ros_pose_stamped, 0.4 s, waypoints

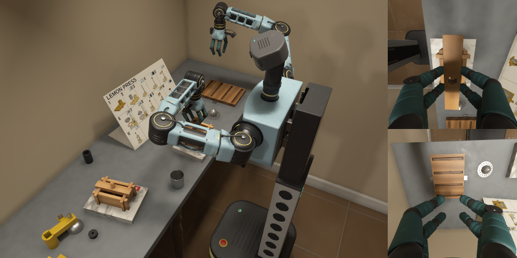R 463 -430 284, 0 0 -100, 2 100 0, 26, tips 18 -21 131, 19 21 130, -19 21 131, -19 -20 131. L 366 19 173, 0 1 -100, 100 -2 0, 24, tips 19 20 130, 19 -20 131, -19 -21 131, -19 20 131. Base. Camera -170 977 1113, 37 -65 -67, -88 -48 -1
right_pose: {position: {x: 0.4633, y: -0.4299, z: 0.2841}, orientation: {x: -0.011, y: -1.000, z: 0.000, w: 0.001}}
right_gripper: {position: 0.0256}
right_thumb: {thumb_x: 0.0185, thumb_y: -0.0210, thumb_z: 0.1305}
right_index: {index_x: 0.0186, index_y: 0.0208, index_z: 0.1304}
right_middle: {middle_x: -0.0186, middle_y: 0.0211, middle_z: 0.1307}
right_ring: {ring_x: -0.0186, ring_y: -0.0204, ring_z: 0.1309}
left_pose: {position: {x: 0.3663, y: 0.0193, z: 0.1732}, orientation: {x: -0.715, y: -0.699, z: -0.001, w: 0.004}}
left_gripper: {position: 0.0240}
left_thumb: {thumb_x: 0.0186, thumb_y: 0.0200, thumb_z: 0.1300}
left_index: {index_x: 0.0186, index_y: -0.0202, index_z: 0.1309}
left_middle: {middle_x: -0.0186, middle_y: -0.0205, middle_z: 0.1308}
left_ring: {ring_x: -0.0186, ring_y: 0.0196, ring_z: 0.1308}
base: {forward: 0.0000, left: 0.0000, turn_left: 0.000}

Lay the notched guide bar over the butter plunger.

right_pose: {position: {x: 0.4632, y: -0.4296, z: 0.2843}, orientation: {x: -0.011, y: -1.000, z: -0.001, w: 0.001}}
right_thumb: {thumb_x: 0.0185, thumb_y: -0.0202, thumb_z: 0.1306}
right_index: {index_x: 0.0186, index_y: 0.0207, index_z: 0.1304}
right_ring: {ring_x: -0.0186, ring_y: -0.0211, ring_z: 0.1308}
left_pose: {position: {x: 0.3665, y: -0.0128, z: 0.1592}, orientation: {x: -0.715, y: -0.699, z: 0.002, w: -0.002}}
left_gripper: {position: 0.0091}
left_thumb: {thumb_x: 0.0186, thumb_y: 0.0064, thumb_z: 0.1249}
left_index: {index_x: 0.0186, index_y: 0.0032, index_z: 0.1212}
left_middle: {middle_x: -0.0186, middle_y: 0.0029, middle_z: 0.1211}
left_ring: {ring_x: -0.0186, ring_y: -0.0040, ring_z: 0.1203}
